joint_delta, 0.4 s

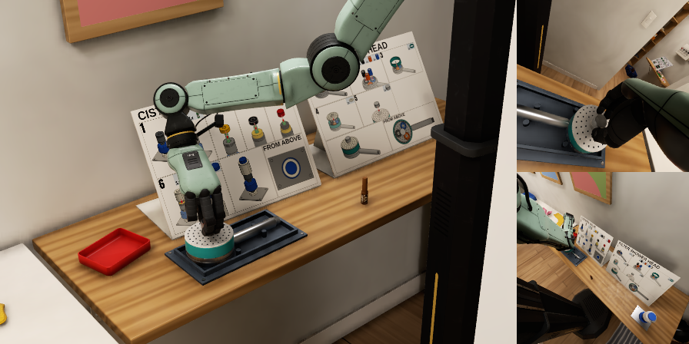R joints -66 27 58 35 -97 -109, 184 496 91, 0 1 -100, -100 8 0, 31, tips 20 31 149, 31 81 150, 8 80 149, -13 49 78. Torso joints 842. Base. Camera -1078 979 908, 80 -38 -46, -45 -89 -4

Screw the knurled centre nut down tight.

R497512480493490483501t500501500i500499500m500501500r500500501 B500500500
